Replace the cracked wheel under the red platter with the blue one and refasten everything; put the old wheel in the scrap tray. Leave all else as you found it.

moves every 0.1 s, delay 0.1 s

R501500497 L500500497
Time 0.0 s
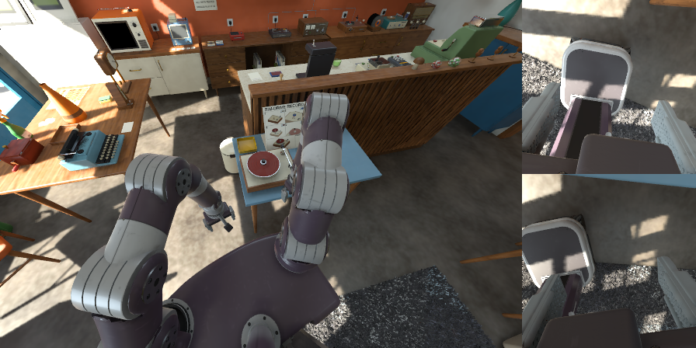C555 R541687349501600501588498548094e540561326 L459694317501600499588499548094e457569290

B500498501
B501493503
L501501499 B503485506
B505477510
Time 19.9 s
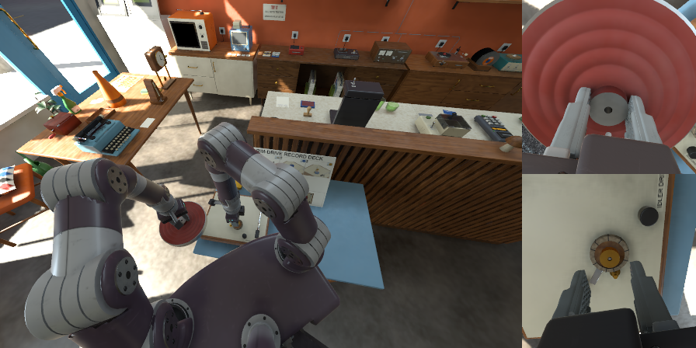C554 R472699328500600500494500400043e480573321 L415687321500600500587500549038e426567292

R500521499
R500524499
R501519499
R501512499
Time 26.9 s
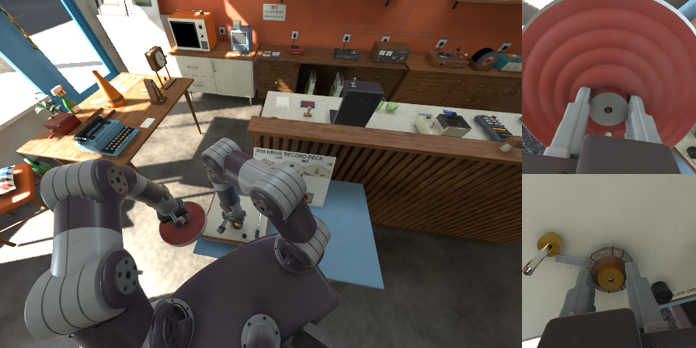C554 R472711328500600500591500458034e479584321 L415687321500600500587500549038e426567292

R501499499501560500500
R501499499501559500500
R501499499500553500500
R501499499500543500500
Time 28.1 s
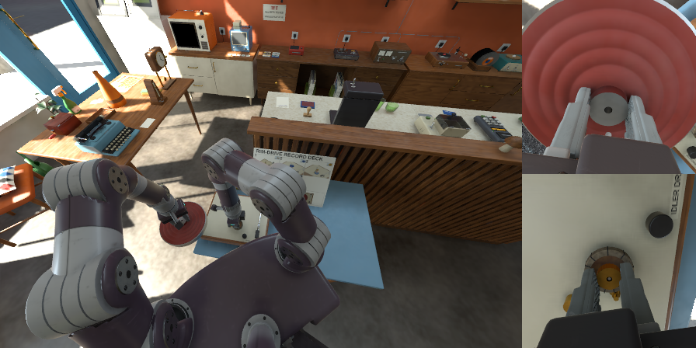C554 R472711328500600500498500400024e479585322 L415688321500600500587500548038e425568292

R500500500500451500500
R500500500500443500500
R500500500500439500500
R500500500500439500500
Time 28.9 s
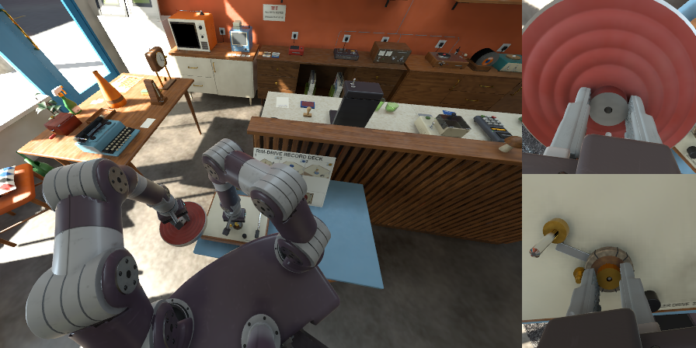C554 R472711328500600500600500503024e479585321 L415688321500600500587500549038e425568293

R500499500500438500500
R500499500500438501500
R500499500500438501500
R500499500500438500500
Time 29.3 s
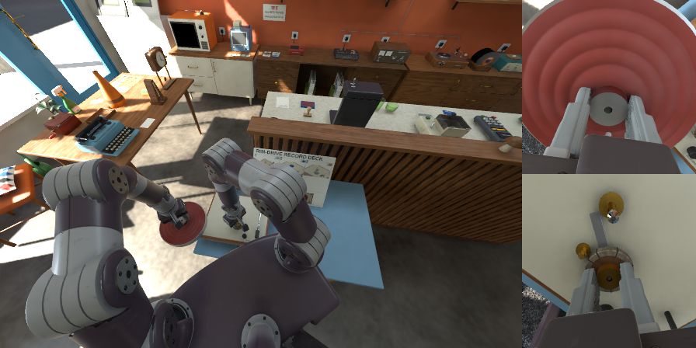C554 R472711327500600500559500580024e479585321 L415688321500600500587500549038e426568292

R500499500500438500500e498501501
R500499500500439500500e499501501
R499499500500439501500e500501501
R499499500499438501500
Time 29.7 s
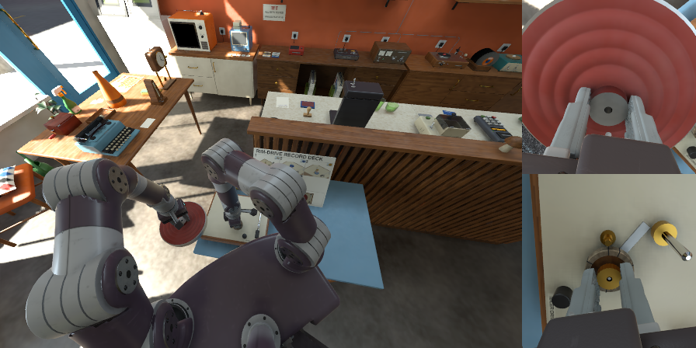C554 R472711328500600500475500597024e479585321 L415688321500600500587500549038e425568292

R500499500499438501500e499500502
R500499500500439500500e500500500
R500499500501439500500e499500499
R500499500500440501500e500500500
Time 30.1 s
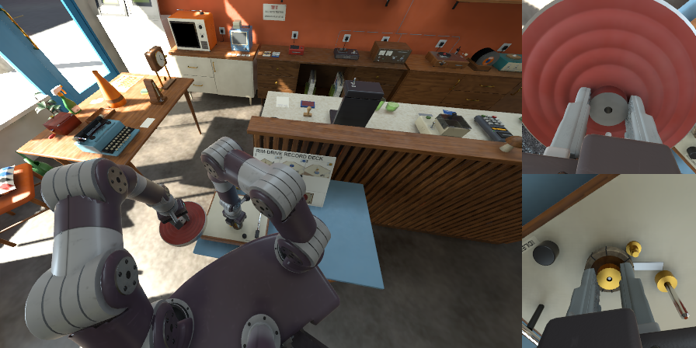C554 R472711327500600500408501540024e479584322 L415687321500600500587500549038e426567292

R500499499500446501500e500500501
R500499499500456501500e500500500
R500499499500474501500e500500500
R500499499500491500500e490499509
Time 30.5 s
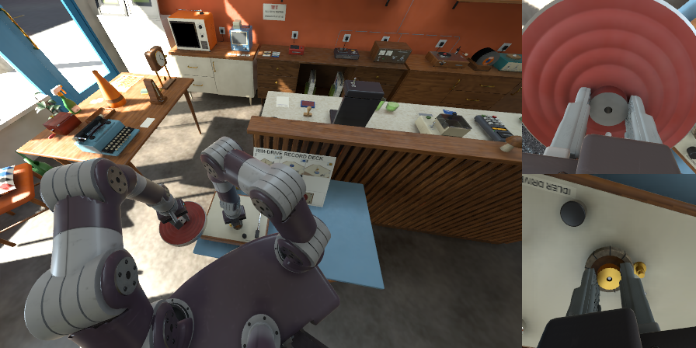C554 R472710327500600500405500470024e479584321 L415687321500600500587500549038e426567292

Re490499509
Re492499508
R500499499501500501500
hold
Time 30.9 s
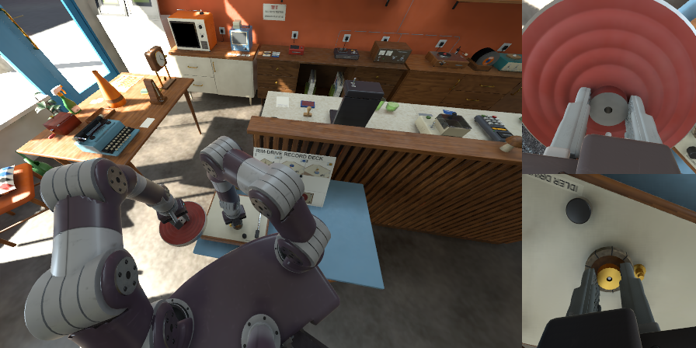C554 R472710327501600499406500466024e478584322 L415687321500600500587500549038e426567292

R500499499500500501510
R500499499500501500509
hold
R501500499
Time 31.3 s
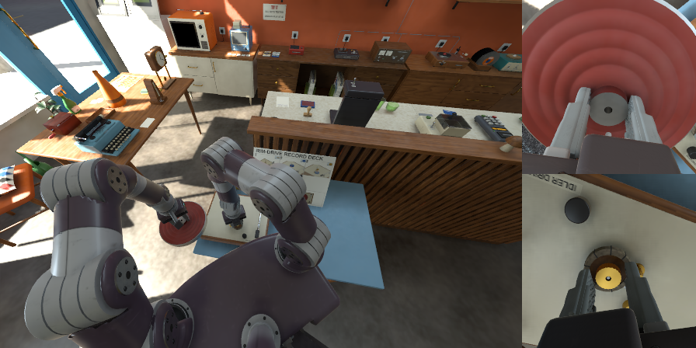C554 R472710327500600500406500467033e479584321 L415687321500600500587500549038e426567292

R501500499500503500500
R501499499500517500500
R501499499500534500500
R501499499500548500500
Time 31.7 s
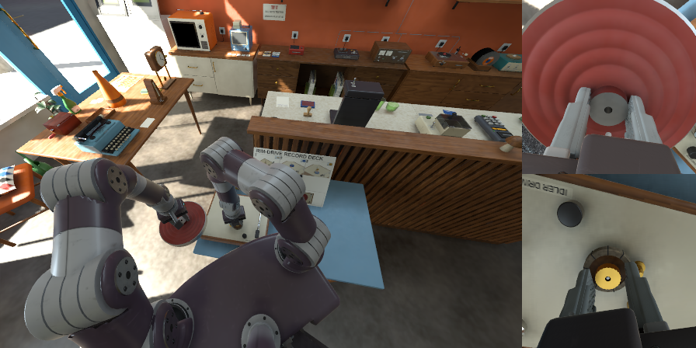C554 R472710327500600500401500483033e478584322 L415687321500600500587500549038e426567292

R501500499500557500500
R502499499501560500500
R502499499501561500500
R501499499500561500500
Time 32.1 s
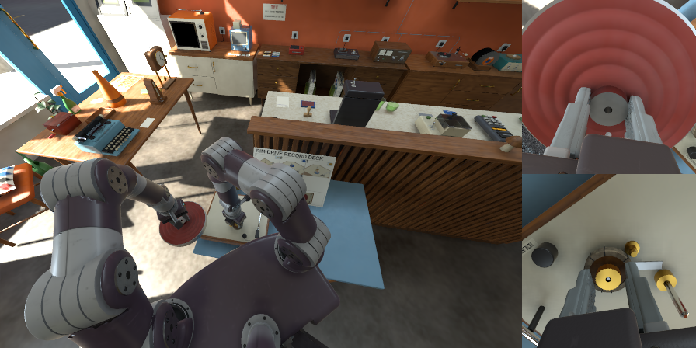C554 R472710327500600500421500562033e479584321 L415687321500600500587500549038e426567292

R501500499500560500500
R501500499500560500500
R501499499500560500500
R501499499500560500500
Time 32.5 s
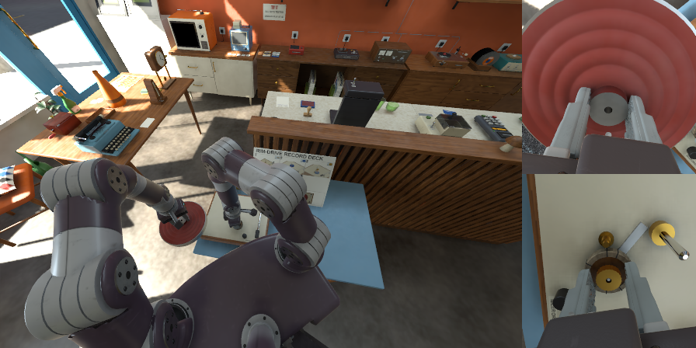C554 R472710328500600500499500600033e479584321 L415687321500600500587500549038e426567292

R501500499500560499500
R501500499500560499500
R501499499500560500500
R501499498501560500500
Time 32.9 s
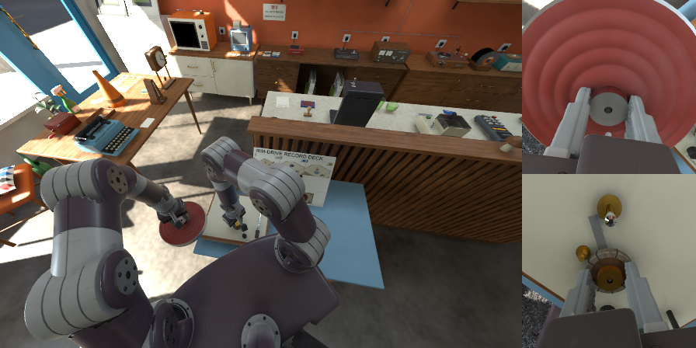C554 R472710328501600500578500563033e478584322 L415687321500600500587500549038e426567292

R501499499501559500500
R501499499500557500500
R502499499500556500500
R501500499500557500500
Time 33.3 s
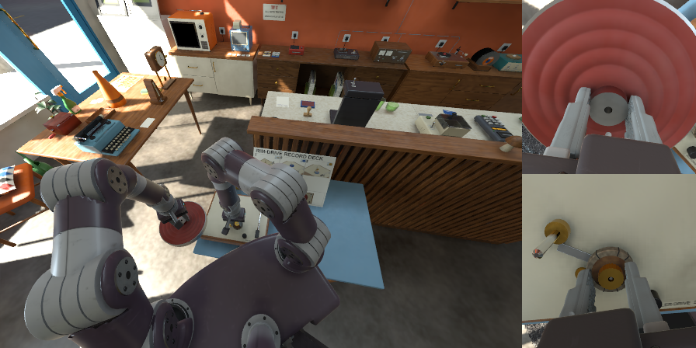C554 R472710328500600500598500481033e479584321 L415687321500600500587500549038e426567292

R501500499501559500500
R500499499501560500500
R500499499500559500500
R501499499500555500500
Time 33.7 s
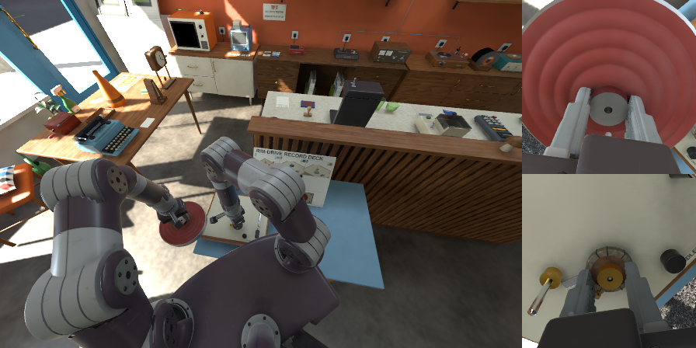C554 R472710327500600500549500413033e478584322 L415687321500600500587500549038e426567292

R501499499501547500500
R501499499501529500500
R501499499500511500483
hold
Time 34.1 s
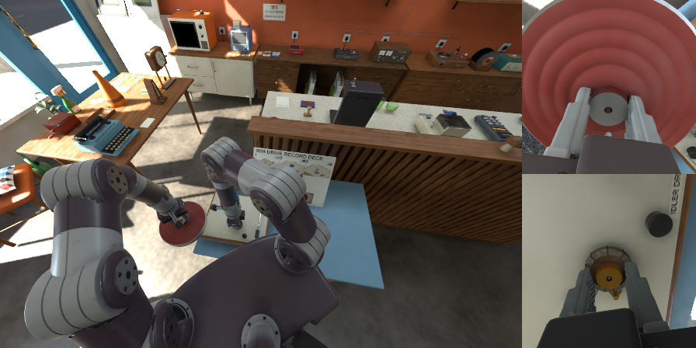C554 R472710327500600500494500400033e479584321 L415687321500600500587500549038e426567292

hold
R501500499
R501500499500498500500
R501500499500485500493
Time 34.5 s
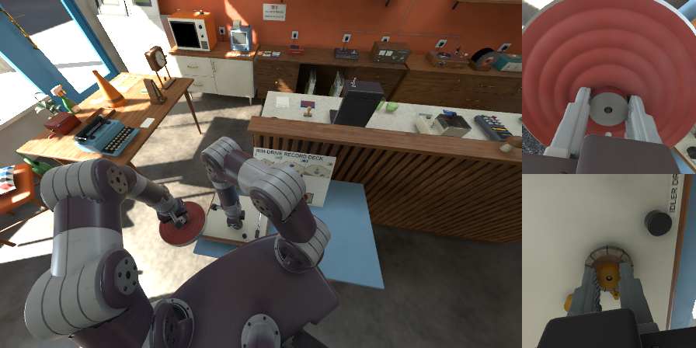C554 R472710327500600500494500400023e479584322 L415687321500600500587500549038e426567292

R501500499500468500500
R501500499500454501500
R501500500500445501500
R501500500500440500500
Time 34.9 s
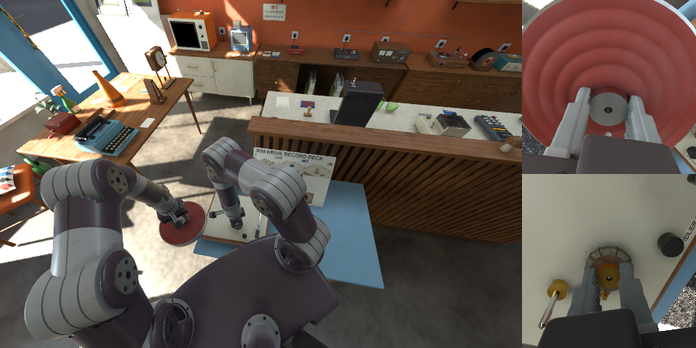C554 R472710327500600500543500410023e479584321 L415687321500600500587500548038e426567292

R501500500500438500500
R501500500500438500500
R500500500499439500500
R500499500500439500500
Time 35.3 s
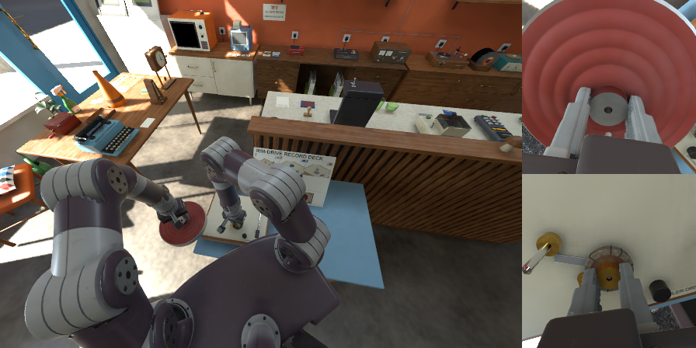C554 R472710327500600500597500478023e478584322 L415687321500600500587500549038e426567292

R500499500500439501500
R500499500500439501500e495500505 Le500499498
R500499500500439501500
R500499500500440500500
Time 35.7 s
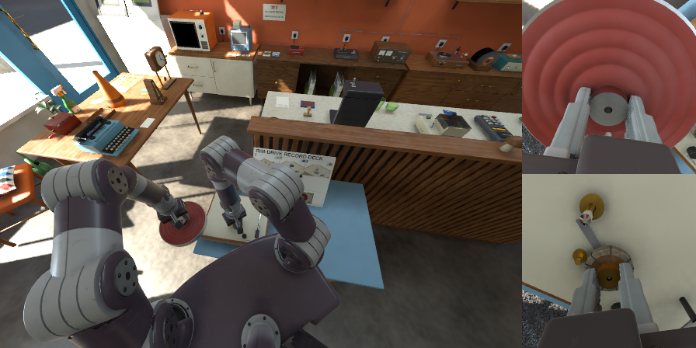C554 R472711327500600499578500562023e478584322 L415688321500600500587500549038e426568292

R500499500500439500500
R499499500500439501500
R499499500500439501504
R499499500500439501500
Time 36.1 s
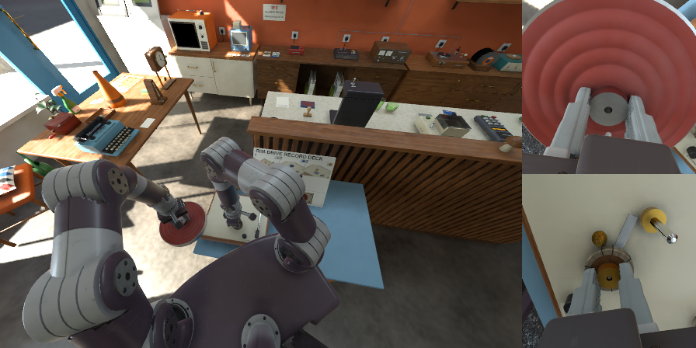C554 R472711327501600500500500600023e478584322 L415688321500600500587500549038e426568292

R499499500500439501500
R499499499500440501500
R499499499500440501500
R500499499499440501500
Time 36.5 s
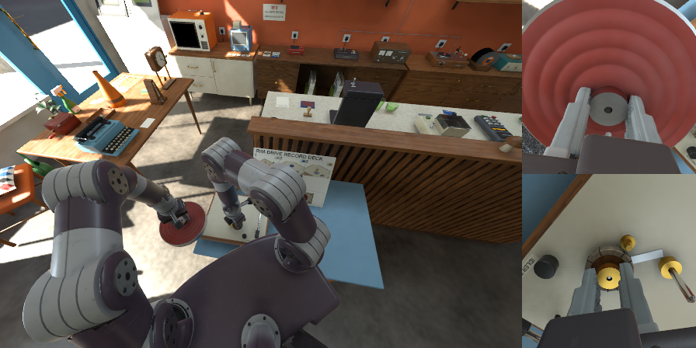C554 R472711327501600500422500563023e478584321 L415688321500600500587500549038e426568292

R500499499499439501500
R500499499500445501500
R500499499500454501500
R500499499500471500500
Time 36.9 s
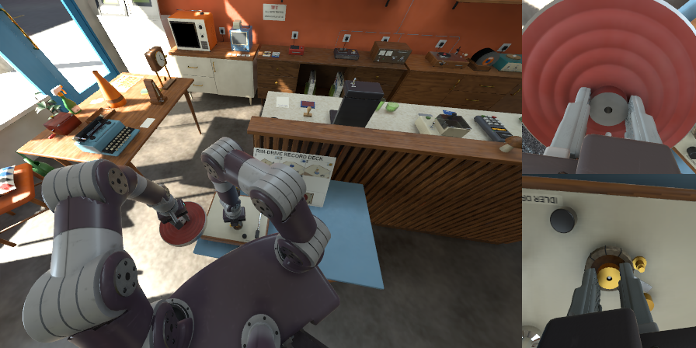C554 R472711327500600500401500484023e479584321 L415688321500600500587500549038e426568291

R500499499500488500500
hold
hold
R500499499500501501511
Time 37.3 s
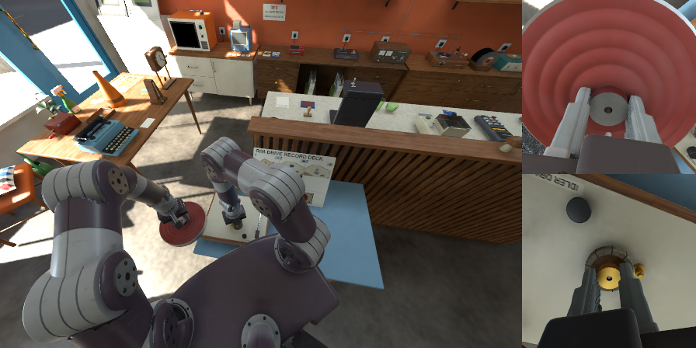C554 R472711327501600500406500466023e478584322 L415688321500600500587500549038e426568291

hold
hold
hold
R501500499500507500500
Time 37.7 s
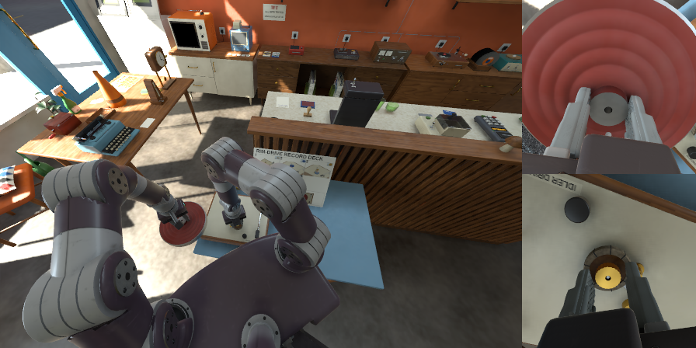C554 R472710328500600500406500466034e479584322 L415688321500600500587500549038e426568292

R501500499500523500500
R502499499500539500500
R501499499501551499500
R501499499501558499500
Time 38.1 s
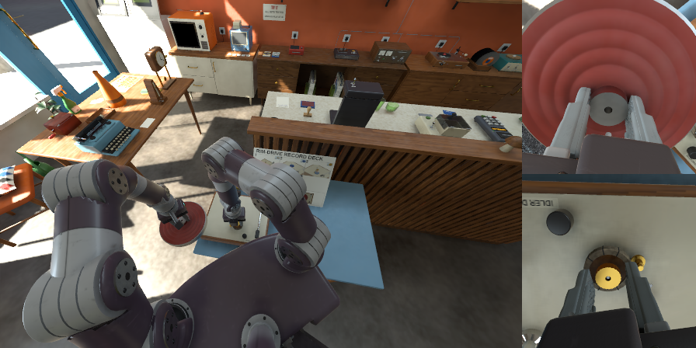C554 R472710328500600500400500506034e479584322 L415688321500600500587500549038e426568291

R501500499500561500500
R501499499500561500500
R502499499500560500500
R501499499500560500500
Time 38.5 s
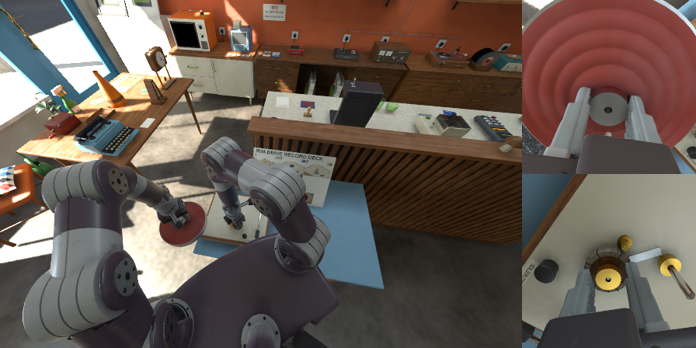C554 R472710328500600500443500582034e479584322 L415688321500600500587500549038e426568291

R501500499500560500500
R501500498500560499500
R501500498500560499500
R501499499501560500500
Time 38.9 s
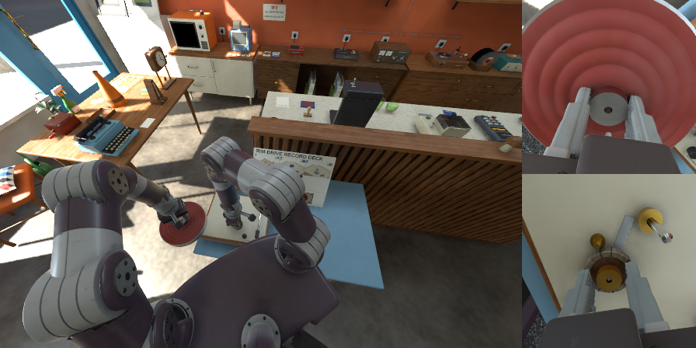C554 R472711327500600499528500596034e478584322 L415688321500600500587500549038e426568292

R502499499501558500500
R502499499500556500500
R501500499500557500500
R501500499500559500500
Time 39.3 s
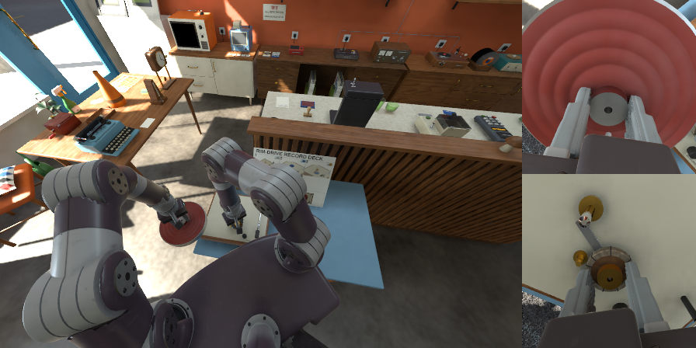C554 R472710328500600500591500542034e479584321 L415688321500600500587500549038e426568292

R500499499500560500500
R500498499500561500500
R500499499501561500500
R501499499501560500500
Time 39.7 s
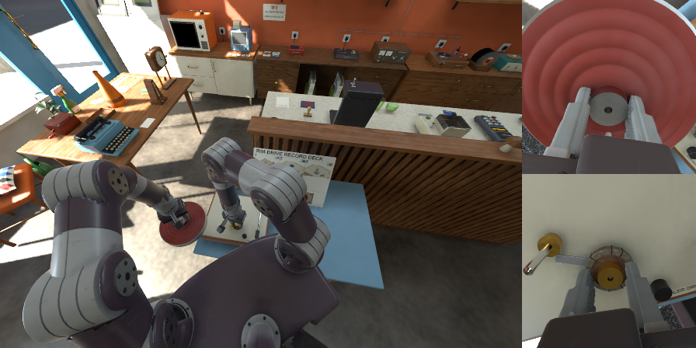C554 R472711327500600500589500455034e479584321 L415688321500600500587500549038e426568292

R501499499500560500500
R501499500500558500500
R501500500500552500500
R501500499500541500500
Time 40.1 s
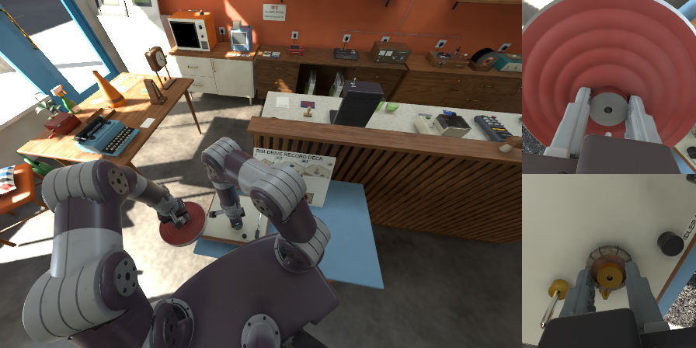C554 R472711328500600500523500403034e479584321 L415688321500600500587500549038e426568292

R500499499500523500500
R501499499500507500482
hold
hold
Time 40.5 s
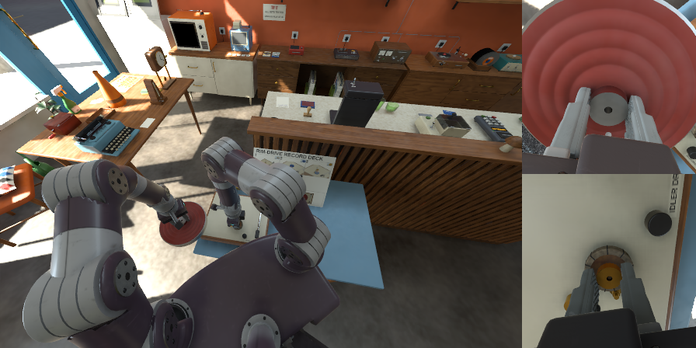C554 R472711327500600499494499400024e479584322 L415688321500600500587500549038e426568292

R501499499501500500500
R501499499501496500500
R501499499500481500500
R501499499500464500500
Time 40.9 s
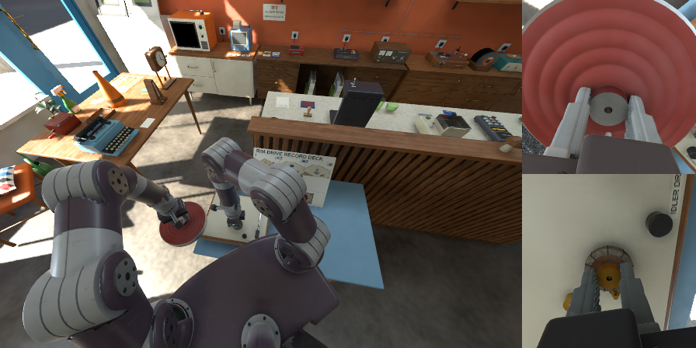C554 R472711327500600500499500400024e479584321 L415688321500600500587500549038e426568292

R501499499500450500500
R501499500500442501500
R501499500499440501500
R501499500500440500500
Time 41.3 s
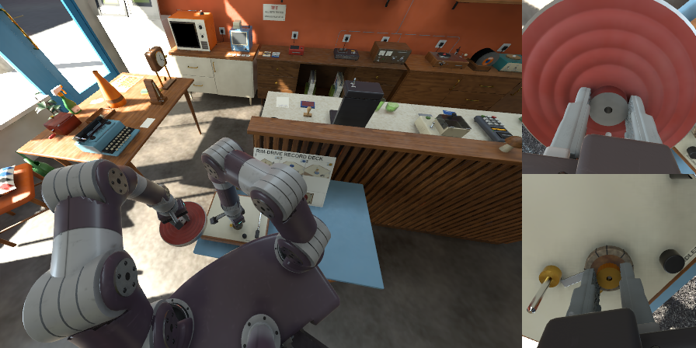C554 R472711327500600500568500427024e479584321 L415688321500600500587500548038e426568292

R500499500500440500500
R500499500500439500500
R500499500500439501500
R500499500500439501500
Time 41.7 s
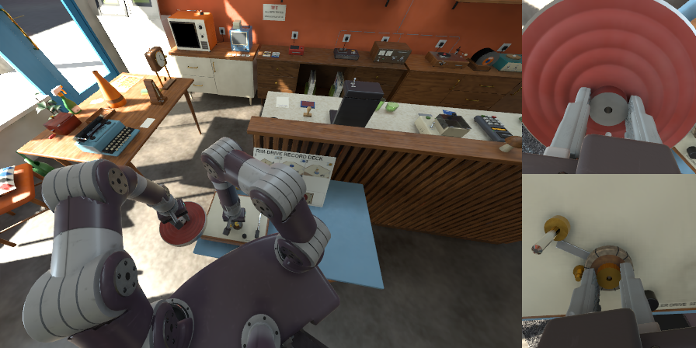C554 R472711327500600499600500507024e479584322 L415688321500600500587500549038e426568292

R500499500500440501500e498500502 Le500499499
R500499500500440501500
R499499500500439501500
R499499500500440501500
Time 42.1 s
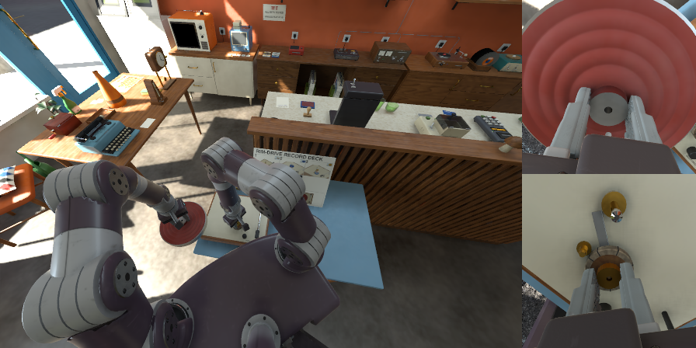C554 R472711327500600500557500582024e478584322 L415688321500600500587500549038e426568292

R499499500500440501500
R499499500500439501500
R499499500500440501500
R499499499500440501500
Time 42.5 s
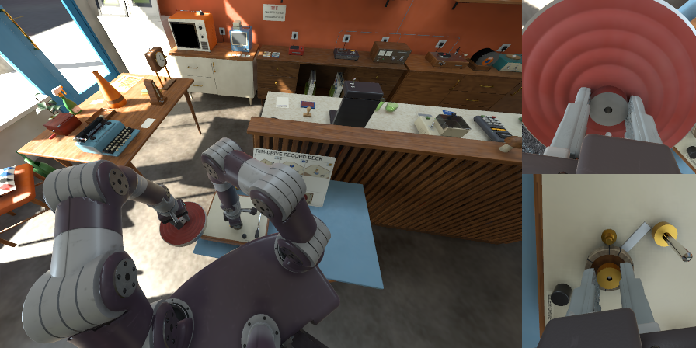C554 R472711328501600500471500596024e478584322 L415688321500600500587500549038e426568292

R499499499499440501500
R499499499499439501500
R499499499500439501500
R500499499500441500500
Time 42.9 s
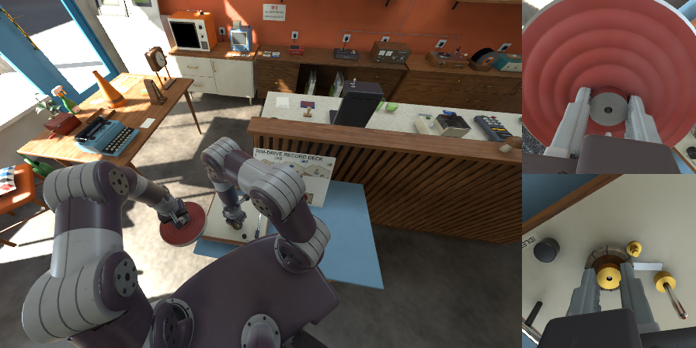C554 R472711327500600499407500537024e478584322 L415688321500600500587500549038e426568291

R500499499500448500500
R500499499500459501500
R500499499500476501500
hold
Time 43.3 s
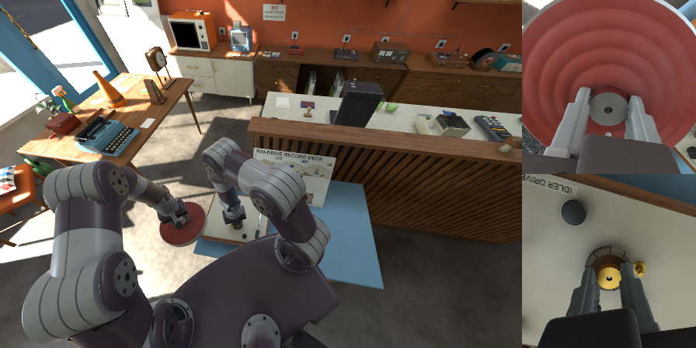C554 R472711328500600500405500469024e479584322 L415688321500600500587500549038e426568291

hold
R500499499500501500510
R500499499500501500509
hold
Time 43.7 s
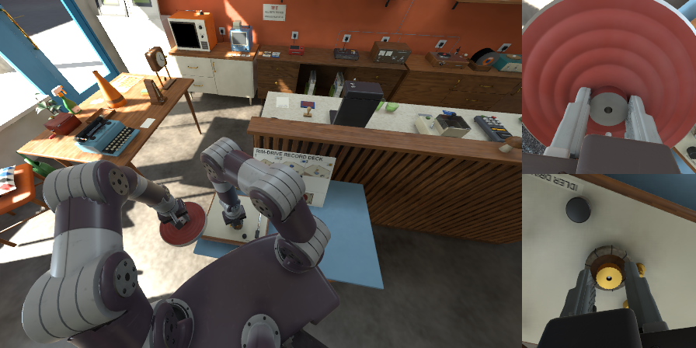C554 R472711328501600500406501466034e478584322 L415688321500600500587500549038e426568291

R501499499500500501500
R501499499500504501500
R501499499500519500500
R502500499500536500500
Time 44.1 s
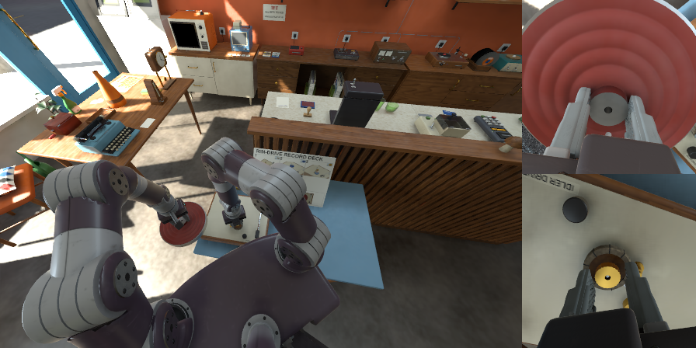C554 R472711328500600500404500472033e479584321 L415688321500600500587500549038e426568291

R501500499500549500500
R501499499501557500500
R502499498500560499500
R501499499500561499500
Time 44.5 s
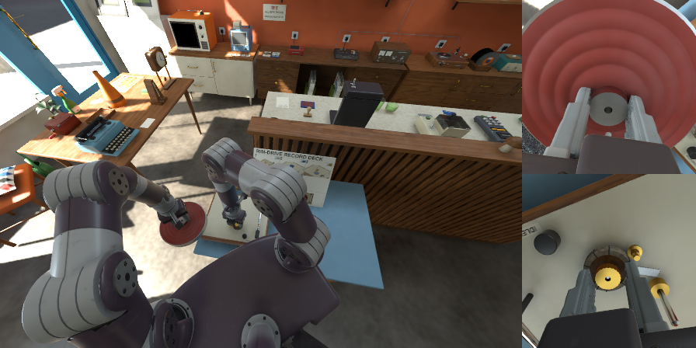C554 R472711327500600500410500544033e479584321 L415688321500600500587500549038e426568291

R501500499500561500500
R501500499501560500500
R501499499501560500500
R501499498500561500500
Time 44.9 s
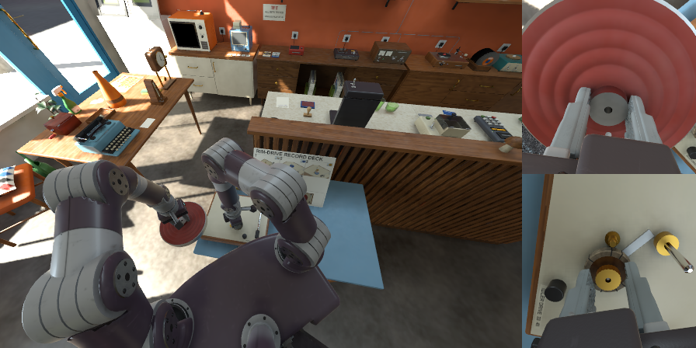C554 R472711327500600500479500598033e479584321 L415688321500600500587500549038e426568291

R501499499500560500500
R501500499500560500500
R501500499500557500500
R502499499500556500500
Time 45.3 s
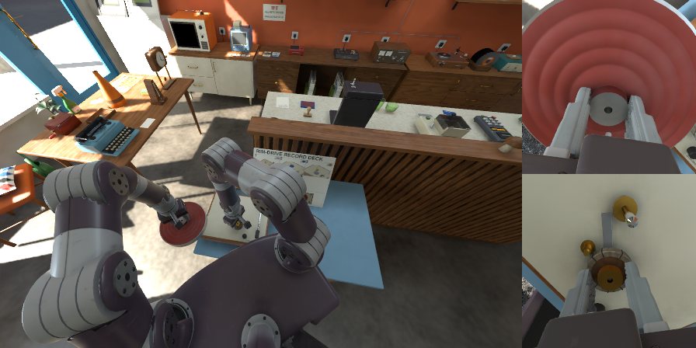C554 R472711328500600500563500578033e479584321 L415688321500600500587500549038e426568291

R502499499500557500500
R501499499500559500500
R500499499500560500500
R500499499500560500500
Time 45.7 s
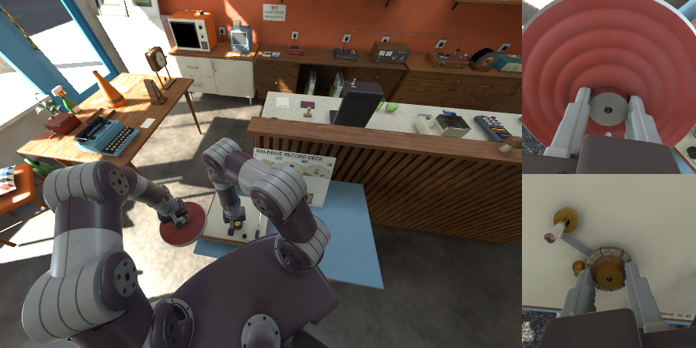C554 R472711327500600500600500503033e479584321 L415688321500600500587500549038e426568291

R500499499500560500500
R501499500500560500500
R501499500501560500500
R501499499501560500500
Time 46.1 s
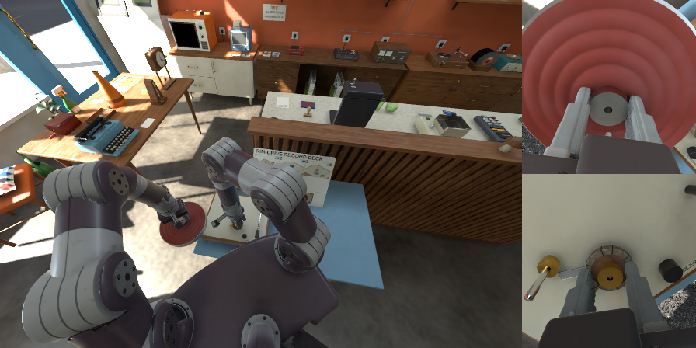C554 R472711328500600499565500424033e479584321 L415688321500600500587500549038e426568291

R501499499500553500500
R500499499500544500500
R500500499500527500500
R501500499500510500483
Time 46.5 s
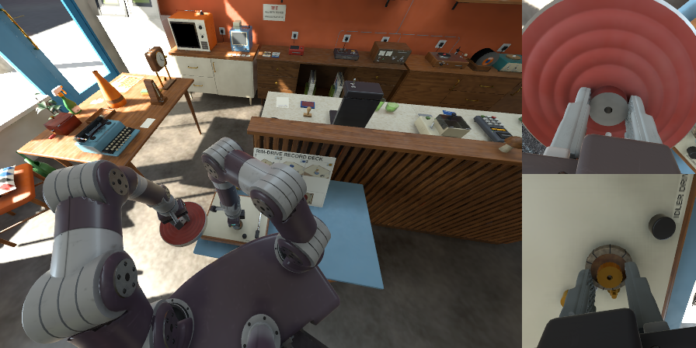C554 R472711328500600500498500400033e479584321 L415688321500600500587500549038e426568291

hold
hold
hold
R501499499500498500500
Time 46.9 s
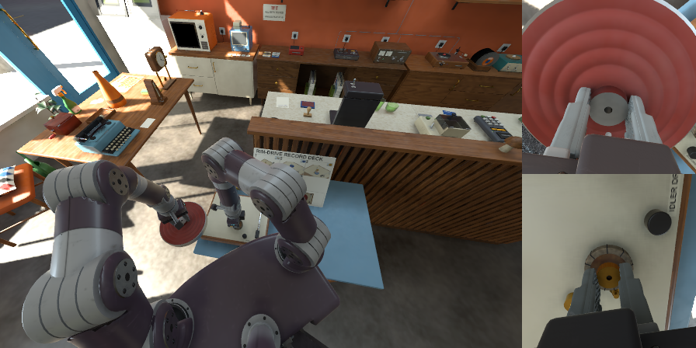C554 R472711328500600500494500400023e479584322 L415688321500600500587500549038e426568292

R501499499500484500493
R501499499500467500500
R501499499500452500500
R501499500500443501500
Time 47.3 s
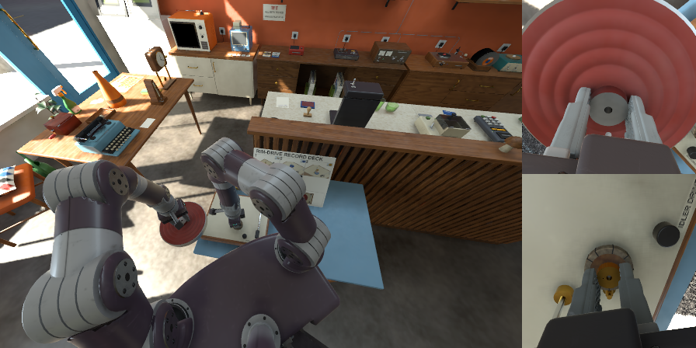C554 R472711327500600500526499403023e479584322 L415688321500600500587500549038e426568291

R501499500500440501500
R501499500500440500500
R501499500500440500500
R501499501500439501500
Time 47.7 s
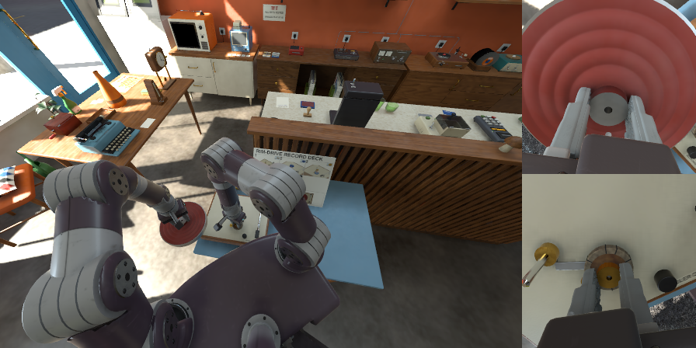C554 R472711327500600500591499459023e478584322 L415688321500600500587500549038e426568292

R500499501500439501500
R500499501501439501500
R500499501501439501500
R500499501500440501500
